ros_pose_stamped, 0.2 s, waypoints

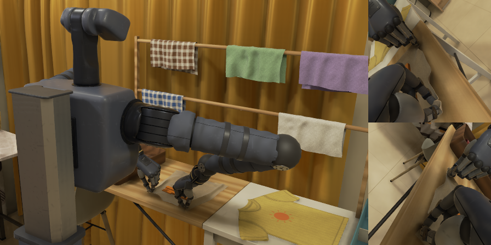R 354 -172 22, 21 -2 -98, 11 99 0, 0, tips 15 41 123, 16 56 124, 7 45 65, -10 43 58, -22 41 52. L 394 4 22, 21 -3 -98, 14 99 0, 0, tips 15 -40 123, 16 -55 124, 7 -45 65, -10 -42 58, -22 -42 52. Base. Camera -715 -689 680, 86 43 -28, 46 -89 4
right_pose: {position: {x: 0.3541, y: -0.1719, z: 0.0219}, orientation: {x: 0.056, y: 0.993, z: -0.006, w: 0.108}}
right_gripper: {position: 0.0000}
right_thumb: {thumb_x: 0.0150, thumb_y: 0.0408, thumb_z: 0.1229}
right_index: {index_x: 0.0162, index_y: 0.0558, index_z: 0.1242}
right_middle: {middle_x: 0.0069, middle_y: 0.0447, middle_z: 0.0649}
right_ring: {ring_x: -0.0098, ring_y: 0.0427, ring_z: 0.0577}
right_little: {little_x: -0.0218, little_y: 0.0413, little_z: 0.0524}
left_pose: {position: {x: 0.3941, y: 0.0037, z: 0.0224}, orientation: {x: 0.072, y: 0.992, z: -0.007, w: 0.107}}
left_gripper: {position: 0.0000}
left_thumb: {thumb_x: 0.0153, thumb_y: -0.0397, thumb_z: 0.1233}
left_index: {index_x: 0.0164, index_y: -0.0550, index_z: 0.1241}
left_middle: {middle_x: 0.0066, middle_y: -0.0446, middle_z: 0.0648}
left_ring: {ring_x: -0.0099, ring_y: -0.0421, ring_z: 0.0578}
left_little: {little_x: -0.0221, little_y: -0.0416, little_z: 0.0522}
base: {forward: 0.0000, left: 0.0000, turn_left: 0.000}

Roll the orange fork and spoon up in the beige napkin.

right_pose: {position: {x: 0.3488, y: -0.1712, z: 0.0218}, orientation: {x: 0.056, y: 0.995, z: -0.005, w: 0.079}}
right_thumb: {thumb_x: 0.0157, thumb_y: 0.0426, thumb_z: 0.1222}
right_index: {index_x: 0.0164, index_y: 0.0536, index_z: 0.1236}
right_middle: {middle_x: 0.0068, middle_y: 0.0448, middle_z: 0.0651}
right_ring: {ring_x: -0.0099, ring_y: 0.0428, ring_z: 0.0572}
right_little: {little_x: -0.0215, little_y: 0.0413, little_z: 0.0525}
left_pose: {position: {x: 0.3894, y: 0.0045, z: 0.0226}, orientation: {x: 0.073, y: 0.994, z: -0.006, w: 0.079}}
left_thumb: {thumb_x: 0.0154, thumb_y: -0.0421, thumb_z: 0.1226}
left_index: {index_x: 0.0163, index_y: -0.0521, index_z: 0.1231}
left_middle: {middle_x: 0.0066, middle_y: -0.0446, middle_z: 0.0650}
left_ring: {ring_x: -0.0100, ring_y: -0.0421, ring_z: 0.0580}
left_little: {little_x: -0.0211, little_y: -0.0408, little_z: 0.0514}
